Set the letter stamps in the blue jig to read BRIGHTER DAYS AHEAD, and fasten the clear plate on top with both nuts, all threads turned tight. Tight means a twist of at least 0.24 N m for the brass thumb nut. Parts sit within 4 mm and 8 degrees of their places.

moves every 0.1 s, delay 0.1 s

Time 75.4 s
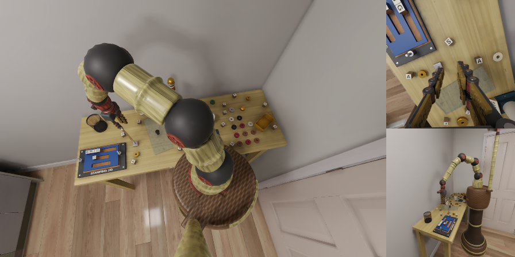C565 R398718363500600501520500598029e456570323

R557505514500509499500
R557508511500509499500
R557511507500510499500
R557512505501510499500
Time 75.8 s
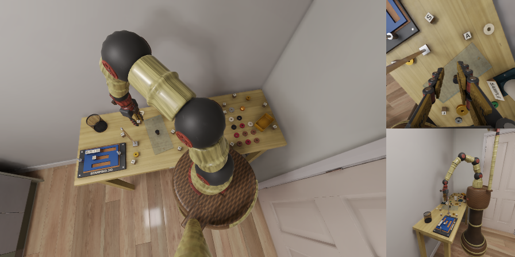C565 R421721368500600500533500594029e466567327

R558514502501509499500
R557515501500509500500
R557516499500510500500
R556517498500510499500
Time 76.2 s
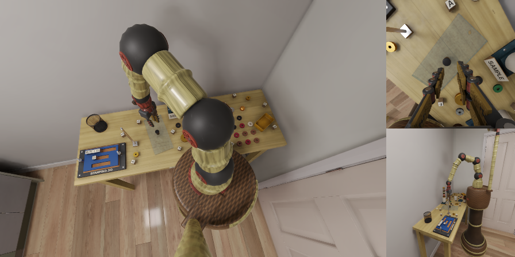C565 R444728369500600500546500589029e475566331

R553520497500509499500
R548525497500507499500
R534530497501504499500
R520532498
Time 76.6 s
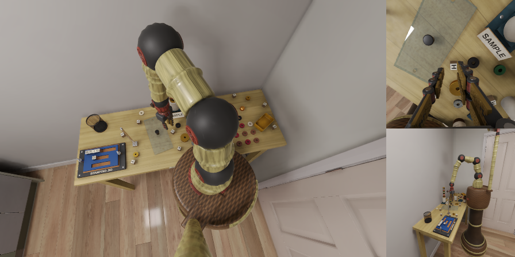C565 R462738368500600500555500584029e481571338

R508526498
R502516499
R500506498
hold
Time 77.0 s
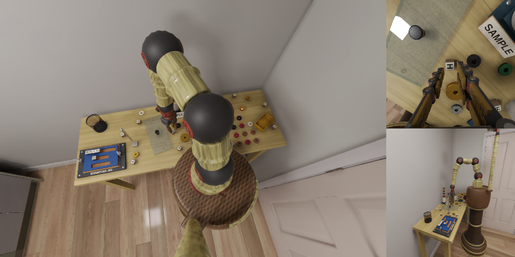C565 R465747367501600500555499584029e480578341

Re503503496
R501498499
hold
R501500499
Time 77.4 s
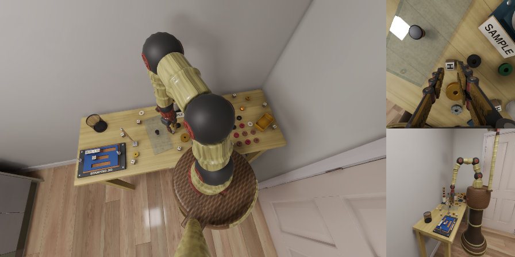C565 R464747368501600501555499584029e480578341

R500505500
R500511499
R500514499
R500513500
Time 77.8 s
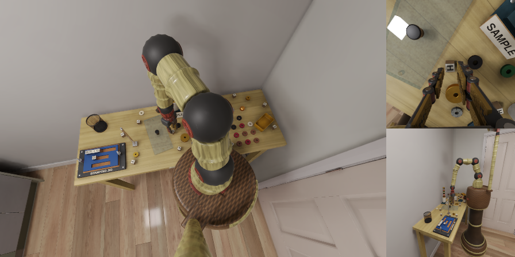C565 R464751368501600501555499584029e479582342

R500511499
R500508499
hold
R501500499
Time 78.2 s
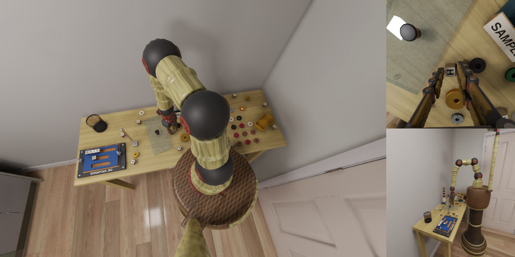C565 R464755368501600500555499584029e478585344

Re502502499
R501499499500500500485
R500498499
hold
